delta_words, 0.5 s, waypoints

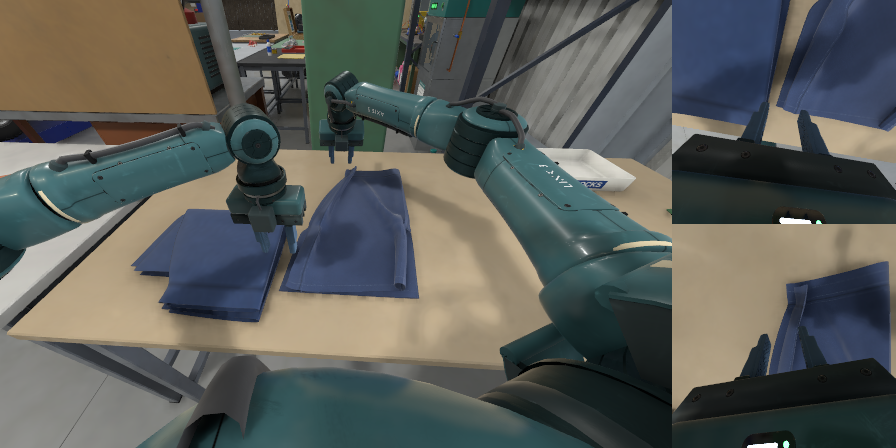R 15 326 629, 1 93 37, 100 -1 -1, 40. L -106 327 293, 1 100 0, 100 -1 -5, 41. Base. Head -20 43. Camera 430, 0 68 73, 100 0 0

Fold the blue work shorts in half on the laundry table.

R left 6 down 18 near 30 tipnear 5 ccw 19 L right 41 down 24 away 17 ccw 6 E501500
